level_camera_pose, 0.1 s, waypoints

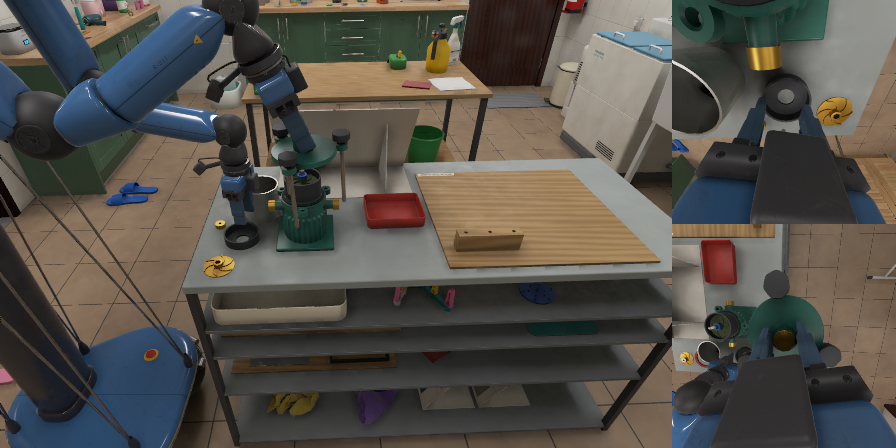R -59 295 646, 38 92 10, 24 0 -97, 36. L -241 598 859, 0 100 0, -19 0 -98, 48. Base. Camera 682, -1 59 80, 100 1 0
R485574412538592510524500403036 L440650465500600500481500402048 B500500500

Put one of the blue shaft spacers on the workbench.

R485573412538592510524500403000 L448635467500600500481500402035
